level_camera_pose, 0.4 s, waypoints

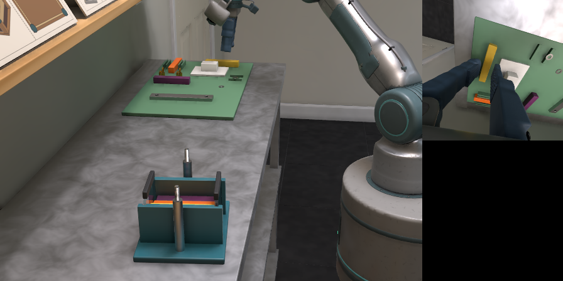R 37 496 1825, -12 99 3, -21 0 -98, 24. Base. Camera 574, -1 41 91, 100 2 0
R509624706488599503479500402024 B500500500

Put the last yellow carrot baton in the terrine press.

R505637708489599502477499403024
